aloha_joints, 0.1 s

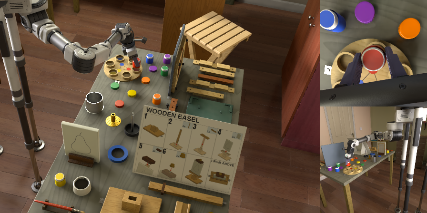R joints 61 87 -101 121 64 -73 64, 728 -9 70, 35 -1 -94, 0 -100 1, 42. Torso joints 635. Base. Camera 397 -1685 1452, 20 68 -71, 98 -20 8
[1.072, 1.524, -1.756, 2.106, 1.111, -1.274, 1.119, 0.38, 0.635, 0.000, 0.000, 0.000]

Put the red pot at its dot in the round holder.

[1.074, 1.518, -1.763, 2.105, 1.101, -1.270, 1.119, 0.34, 0.635, 0.000, 0.000, 0.000]
